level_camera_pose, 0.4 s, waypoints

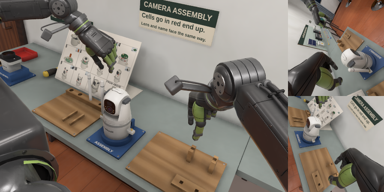R 150 371 432, 1 100 0, -3 0 100, 24, tips 15 20 125, 15 74 126, 6 44 74, -10 41 66, -21 39 59. L -103 356 693, 21 93 31, -82 0 57, 14, tips 15 -27 124, 15 -67 125, 6 -44 74, -10 -41 66, -21 -39 60. Base. Camera 608, 4 55 83, 100 -7 0
R537593358501600500497500600024t500500500i500500500m500500500r500500500l500500500 L474589423521593531418500557014t500500500i500500500m500500500r500500500l500500500 B500500500

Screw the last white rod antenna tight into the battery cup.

L476589425500596527400500499013
